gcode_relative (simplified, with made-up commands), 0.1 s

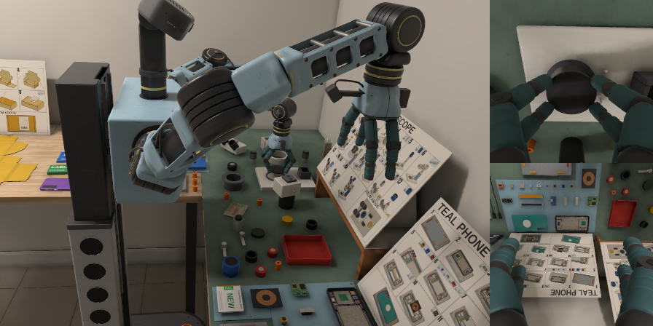R 442 -358 1227, 0 0 -100, 0 100 0, 112, tips 19 -66 131, 19 66 131, -19 66 131, -19 -66 131. L 460 286 856, 0 0 -100, 100 -1 0, 42, tips 19 29 130, 19 -29 131, -19 -29 131, -19 30 131. Base. Camera 116 -973 1530, 16 88 -46, 99 -14 7

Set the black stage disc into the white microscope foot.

T2 G91 G1 X0.0 Y0.1 Z-2.1 A0.0 B0.0 C0.0 S27.2
